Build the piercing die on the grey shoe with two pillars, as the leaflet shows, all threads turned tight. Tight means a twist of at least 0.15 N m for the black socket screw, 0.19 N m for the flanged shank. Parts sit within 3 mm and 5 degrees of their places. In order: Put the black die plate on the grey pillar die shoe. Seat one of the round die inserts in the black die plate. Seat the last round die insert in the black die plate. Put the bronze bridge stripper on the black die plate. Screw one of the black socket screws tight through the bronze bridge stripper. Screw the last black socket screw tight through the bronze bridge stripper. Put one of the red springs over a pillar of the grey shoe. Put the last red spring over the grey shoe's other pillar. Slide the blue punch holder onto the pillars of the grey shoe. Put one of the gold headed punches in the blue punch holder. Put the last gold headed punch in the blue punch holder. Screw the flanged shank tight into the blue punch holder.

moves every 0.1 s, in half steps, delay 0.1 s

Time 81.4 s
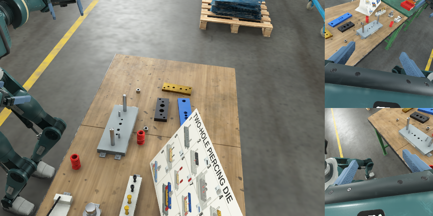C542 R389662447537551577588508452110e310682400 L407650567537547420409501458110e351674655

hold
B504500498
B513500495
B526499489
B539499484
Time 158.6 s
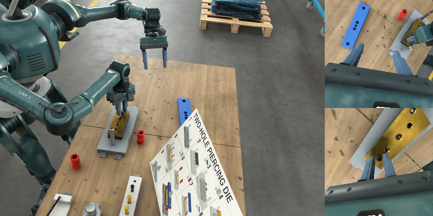C542 R472717484501600501436501423021e430669422 L506681518513584447403499476072e463658609

R500500500500390500500
R500500500500392500500
R499500498499392498500
R500500500499390498500
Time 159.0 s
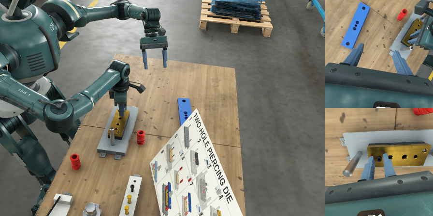C542 R472717484500600501514501401021e431665421 L506681518513584447403499476072e463658609

R500500500500392500500
R500500500500390500500
R500500500500390500500
R500500500500390500500
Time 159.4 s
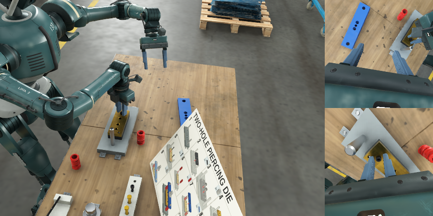C542 R472717484501600501583500444021e431662421 L506681518513584447403499476072e463658609

R500500500500390500500
R500500500500392500500
R500500500500392500500
R500500500501390497500
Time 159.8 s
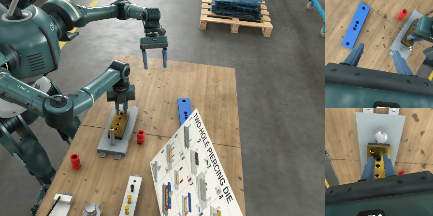C542 R472717484500600501597499524021e432660421 L506681518513584447403499476072e463658609

R500500500501390497500
R500500500500392500500
R500500500498390501500
R500500500499390498500
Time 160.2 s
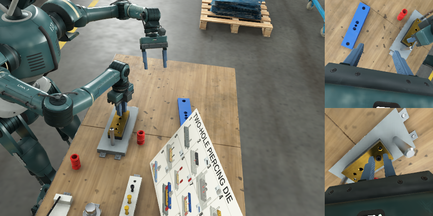C542 R472717484501600501547499588021e432658420 L506681518513584447403499476072e463658609

R500500500500390500500
R500500500500398500500
R500500500500438500500
R500500500500478500500
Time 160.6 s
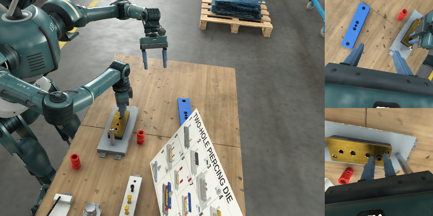C542 R472717484501600501468499595021e432657420 L506681518513584447403499476072e463658609

hold
hold
R500500500500548500479
R500500500500594500500e498514501
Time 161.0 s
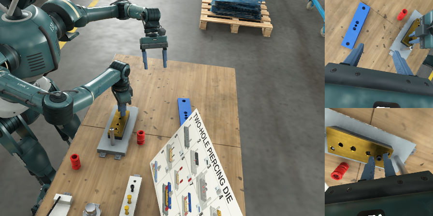C542 R472717484500600501459499591021e432657420 L506681518513584447403499476072e463658609

R500500500500608500500
R500500500500610500500
R500500500501610502500
R498500501501610502500
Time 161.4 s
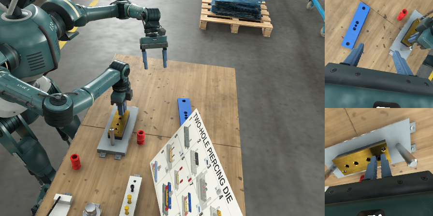C542 R472717484501600501534499594010e432659420 L506681518513584447403500476072e463658609

R498500501500610500500
R501500502500610500500
R501500502501610502500
R501500502503610501500
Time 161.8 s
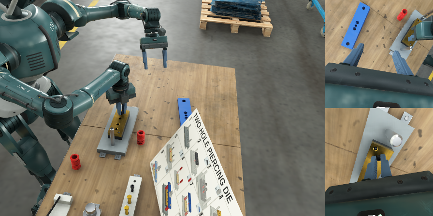C542 R472717484501600500593499538010e431661421 L506681518513584447403499476072e463658609

R501500502502610499500
R502500503500610500500
R502500503500608500500
R504500502500610500500
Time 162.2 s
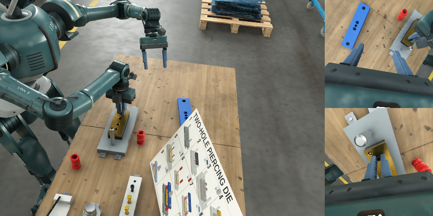C542 R472717484500600501590500457010e431663421 L506681518513584447403500476072e463658609

R504500502502610499500
R504500502502604499500
R504500502502580499500
R505500501500552500500
